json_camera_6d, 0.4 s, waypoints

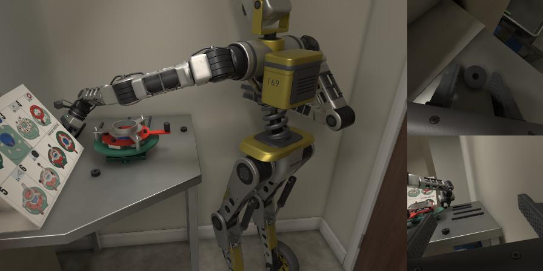R 189 -206 1272, -97 -23 -8, 4 -48 87, 110. L -573 24 1085, -55 83 -5, -59 -35 73, 41. Base. Camera 514, -1 -90 -44
{"right": {"position": [0.189, -0.206, 1.272], "rotation": [0.235, -0.846, -0.479, 0.045, -0.483, 0.875], "gripper": 0.110}, "left": {"position": [-0.573, 0.024, 1.085], "rotation": [-0.591, -0.430, -0.683, -0.588, -0.350, 0.729], "gripper": 0.041}, "base": [0.000, 0.000, 0.000]}

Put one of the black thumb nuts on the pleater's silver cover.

{"right": {"position": [0.189, -0.206, 1.272], "rotation": [0.235, -0.846, -0.479, 0.045, -0.483, 0.875], "gripper": 0.110}, "left": {"position": [-0.573, 0.024, 1.085], "rotation": [-0.591, -0.430, -0.683, -0.588, -0.350, 0.729], "gripper": 0.001}, "base": [0.000, 0.000, 0.000]}
